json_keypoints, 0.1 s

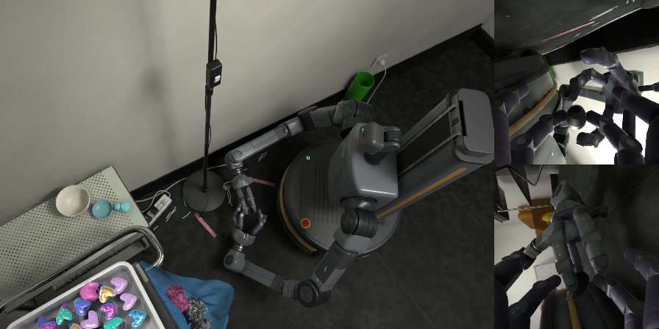R 444 106 156, -41 88 -23, -1 -26 -97, 150, tips 22 -87 176, 22 82 176, -22 36 177, -22 -35 177. L 425 102 138, -24 -97 6, 92 -21 32, 126, tips 22 63 176, 22 -82 176, -22 -24 176, -22 24 177. Camera 600 606 1992, -6 -37 -93, -99 -10 11
{"right": {"points": [492.4, 0.3, 184.1, 444.2, 128.3, 238.2, 443.0, 84.3, 74.0], "thumb": [22.1, -87.3, 175.6], "index": [22.1, 81.9, 175.6], "middle": [-22.1, 35.6, 177.3], "ring": [-22.1, -35.3, 177.3]}, "left": {"points": [453.6, 218.8, 131.0, 491.9, 87.2, 161.4, 357.6, 117.8, 114.5], "thumb": [22.1, 62.7, 175.9], "index": [22.1, -82.0, 176.3], "middle": [-22.1, -23.9, 176.3], "ring": [-22.1, 23.9, 176.6]}}

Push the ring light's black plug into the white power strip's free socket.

{"right": {"points": [492.3, 0.4, 183.9, 444.1, 128.3, 238.0, 442.8, 84.4, 73.9], "thumb": [22.1, -87.2, 175.7], "index": [22.1, 82.0, 175.5], "middle": [-22.1, 37.2, 176.6], "ring": [-22.1, -36.7, 176.4]}, "left": {"points": [453.8, 218.7, 131.1, 492.0, 87.1, 161.6, 357.8, 117.7, 114.7], "thumb": [22.1, 63.0, 175.8], "index": [22.1, -81.5, 176.5], "middle": [-22.1, -9.2, 171.6], "ring": [-22.1, 9.0, 171.7]}}
